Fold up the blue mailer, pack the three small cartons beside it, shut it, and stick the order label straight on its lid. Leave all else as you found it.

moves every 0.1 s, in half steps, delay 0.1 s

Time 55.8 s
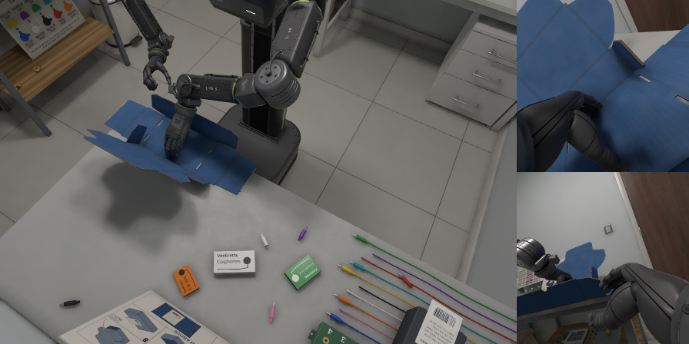C560 R425726468554531422432461438043t513511604i518567605m503567605r490568602l477570592e387667550 L444732409499600497551503586081t513510602i517411604m503410605r489410602l476413586e519657400

hold
R499504495
R498506492
R496506491 Lm501505502
hold
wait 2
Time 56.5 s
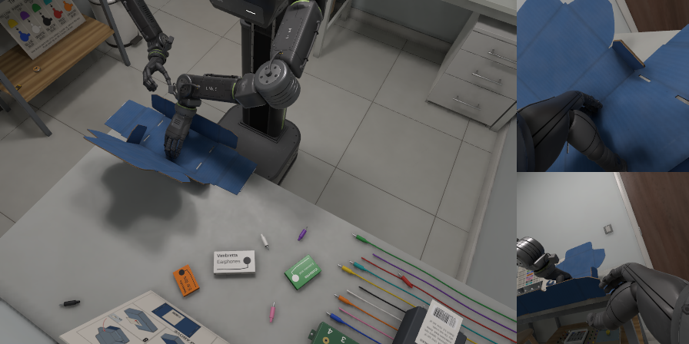C560 R425727468554531422432461438043t513511604i518567605m503567605r490568602l477570592e387667550 L444732409499600497551503586081t513511602i517411604m503410605r489410602l476413586e519657400

R502502492
R515506474
R530510452
R538512439 Lm502505503
R537512436
R516504444
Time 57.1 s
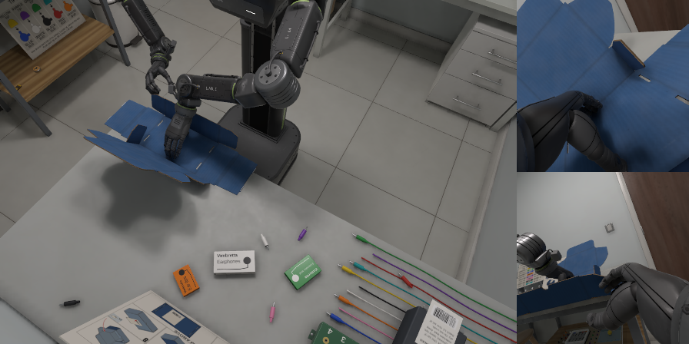C560 R429728461554531422432461438043t513511604i518567605m503567605r490568602l477570592e388673545 L444732409499600497551503586081t513511602i517411604m503410605r489410602l476413586e519657400

R493498452e497506473
R473492455
R468490456 Lm501506503
R469490454
R475490456
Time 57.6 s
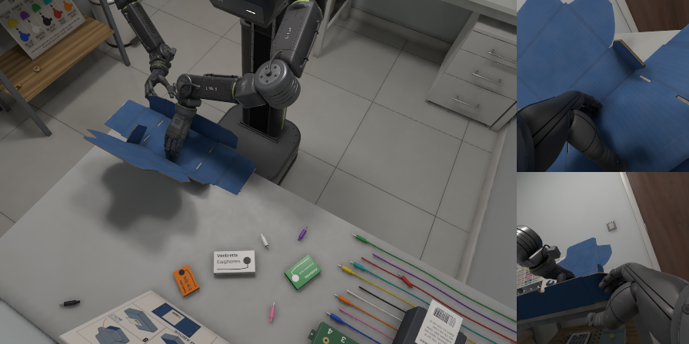C560 R428728452554531422432461438043t513511604i518567605m503567605r490568602l477570592e387673541 L444732409499600497550503586081t513511602i517411604m504410605r489410602l476413586e519657400

R484490452501500498500
R493488448503500495500m500502500
R506486446511504485500
R517484445519510474500t500501500i500500501m501500500r500499500l500498500
R527484449524514466500t500506500i500498500m500498500
